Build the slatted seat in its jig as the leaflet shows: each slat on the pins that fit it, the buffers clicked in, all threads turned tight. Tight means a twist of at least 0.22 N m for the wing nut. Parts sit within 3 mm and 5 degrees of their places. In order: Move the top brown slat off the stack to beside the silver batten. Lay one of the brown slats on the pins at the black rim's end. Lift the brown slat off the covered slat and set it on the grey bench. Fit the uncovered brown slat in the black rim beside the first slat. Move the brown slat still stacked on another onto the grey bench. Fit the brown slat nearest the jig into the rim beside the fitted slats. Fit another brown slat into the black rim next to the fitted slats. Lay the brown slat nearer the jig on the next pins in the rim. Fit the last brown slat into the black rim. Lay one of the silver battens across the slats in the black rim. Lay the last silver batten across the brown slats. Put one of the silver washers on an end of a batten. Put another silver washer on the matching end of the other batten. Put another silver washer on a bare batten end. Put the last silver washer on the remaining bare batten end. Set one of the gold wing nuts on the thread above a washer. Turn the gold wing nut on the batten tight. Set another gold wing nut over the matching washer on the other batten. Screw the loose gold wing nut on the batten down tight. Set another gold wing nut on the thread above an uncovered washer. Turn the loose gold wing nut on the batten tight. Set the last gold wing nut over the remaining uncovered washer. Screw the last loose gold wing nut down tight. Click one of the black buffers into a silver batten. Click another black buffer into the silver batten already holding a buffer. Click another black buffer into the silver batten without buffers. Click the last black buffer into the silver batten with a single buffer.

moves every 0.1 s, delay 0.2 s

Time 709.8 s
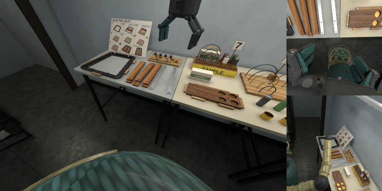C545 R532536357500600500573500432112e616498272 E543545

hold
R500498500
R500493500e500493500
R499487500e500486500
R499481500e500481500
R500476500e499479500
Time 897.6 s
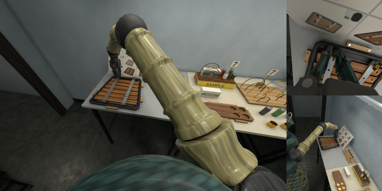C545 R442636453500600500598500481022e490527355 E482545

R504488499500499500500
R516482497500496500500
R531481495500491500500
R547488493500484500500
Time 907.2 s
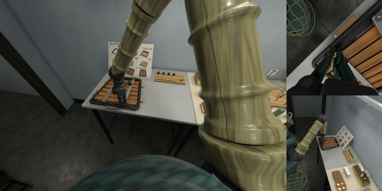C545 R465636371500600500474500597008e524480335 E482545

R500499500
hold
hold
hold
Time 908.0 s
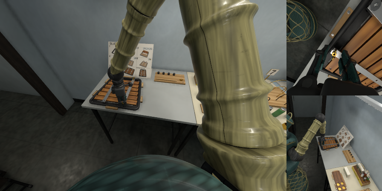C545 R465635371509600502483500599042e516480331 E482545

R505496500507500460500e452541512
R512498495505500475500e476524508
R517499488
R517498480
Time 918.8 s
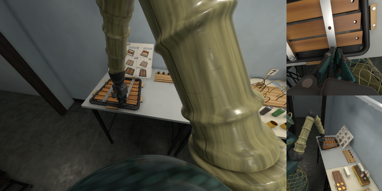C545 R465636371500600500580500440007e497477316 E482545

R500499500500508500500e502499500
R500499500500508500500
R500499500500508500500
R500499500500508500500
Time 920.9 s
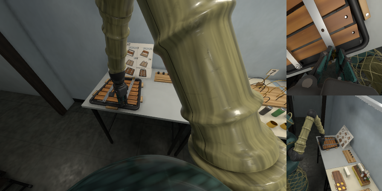C545 R465636371500600500563500423022e497477315 E482545

R522482513500503500500
R537486522500506500500
R550494529500508500500
R556499533500510500500
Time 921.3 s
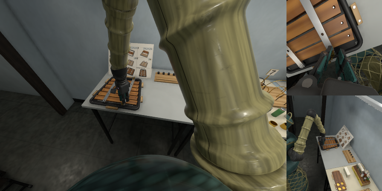C545 R470630374500600500562500421022e501474314 E482545

R557501534500511499500
R557500534500510499500e530504521
R557499534501510499500e532504521
R559500534501511499500e530505520
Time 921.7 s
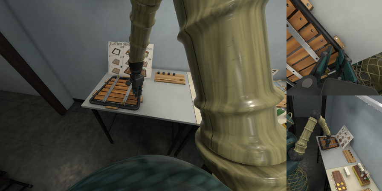C545 R493629387499600499550500413022e513473321 E482545

R558501534501511499500e528507519
R557500534500510499500e527509519
R557499535500510499500e526510518
R558500534501510500500e526511518
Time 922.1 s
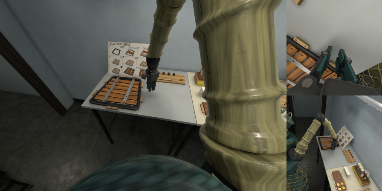C545 R518629402500600500535500406022e529475331 E482545

R558500534501510500500e527512518
R557500534500511499500e527514519
R557500534500511499500
R557500535501510499500
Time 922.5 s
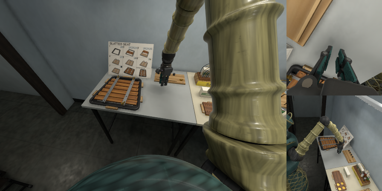C545 R544629417499600500521500402022e542480339 E482545

R557500534501510499500
R553503532501509499500
R548507529501507499500
R538510523501504499500
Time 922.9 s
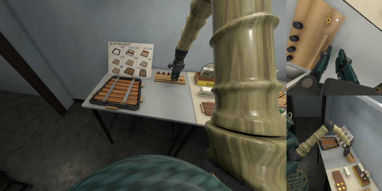C545 R569629433500600500505500400022e554488347 E482545

R526510516
R514507508
hold
R500499500
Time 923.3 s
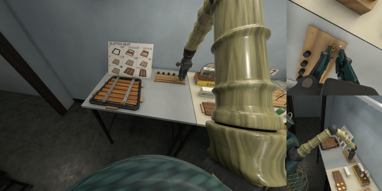C545 R586633443500600500498500400022e562497354 E482545

hold
R499500500500500500500
R499505500
R499512500
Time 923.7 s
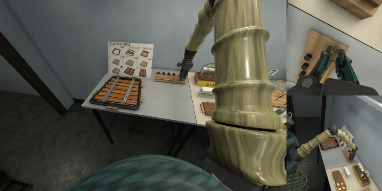C545 R588633444501600500498501400022e563498355 E482545

R499514500e505508505
R499511500
R499506499
hold
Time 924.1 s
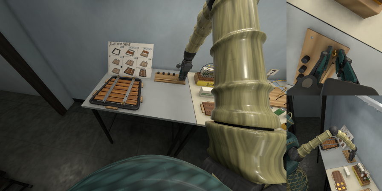C545 R588638444501600500498500400022e564500356 E482545

hold
R500499500500500500478
hold
hold
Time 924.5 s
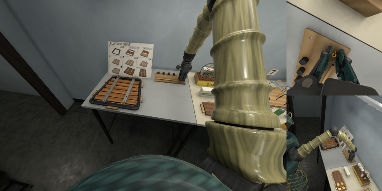C545 R587639444500600500498500400022e565501357 E482545

hold
hold
hold
R499494500
R499488499
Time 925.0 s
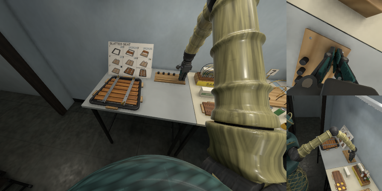C545 R587639444500600500498500400008e565501357 E482545

R499478499
R496470498500497500500
R479470491500486500500
R459476483500473500500
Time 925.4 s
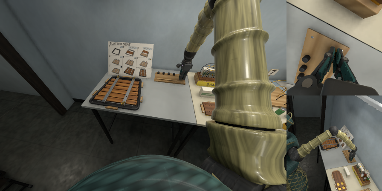C545 R587634444500600500498500400007e564498355 E482545

R445486478499461500500
R440495476499455500500
R439500475500452500500e501486486
R439500475500452500500e503488488
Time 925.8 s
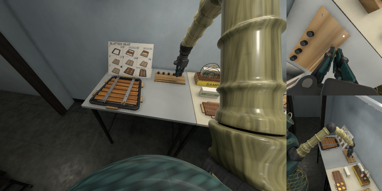C545 R572624438500600501535500406007e561488347 E482545

R439499474499452500500
R438499475499452501500
R438500475499452501500
R440500475499452501500
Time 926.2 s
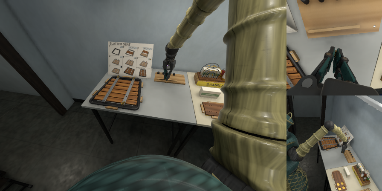C545 R545624427501600501589499454007e560483342 E482545

R439500475500452501500
R439500475500452501500e499504504
R439500474499452500500e498506507
R439500475499453500500e495508509
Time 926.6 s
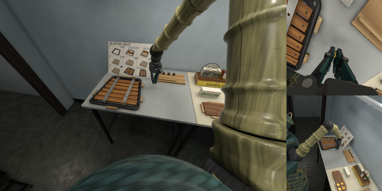C545 R519625416501600501597499525007e558481341 E482545

R439500475500453501500e493510511
R439500475500452501500
R439500475499452501500
R439501475499452501500
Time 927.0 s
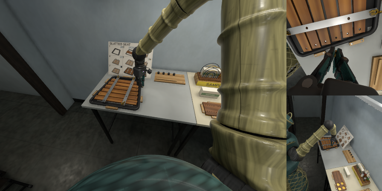C545 R492625404501600501555499583007e555484344 E482545

R439501475499452501500
R439500474500452500500e479521516
R439500475500452501500
R440502475500454501500
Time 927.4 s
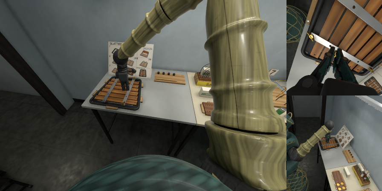C545 R465625393501600500484500599007e547491350 E482545

R445506478500463501500
R452511480500473500500
R463512485499486501500e473517507
R475512489500496501500e480512504
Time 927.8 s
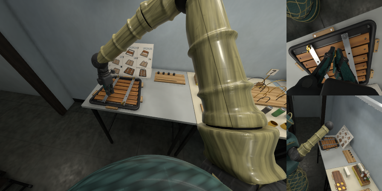C545 R439626383501600501427500568007e535500356 E482545

R489507495e490506502
R497502498e497501500
hold
hold
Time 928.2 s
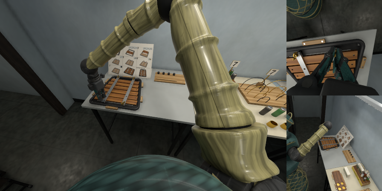C545 R428630378500600501418500558007e525505357 E482545

R500506500
R500511500
R500512500
R500508500
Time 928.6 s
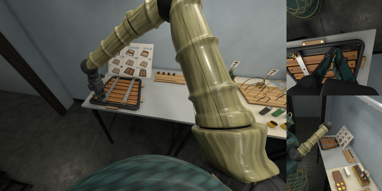C545 R428631378500600501419499558007e525505358 E482545

R500505500
R500504500
hold
hold
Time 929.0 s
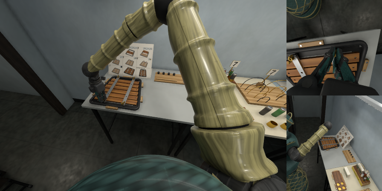C545 R428635378500600501419499558007e524507358 E482545

R500501500499521500500
R500501500499543500500
R500501500500552500500e478481480
R499501499500549499535
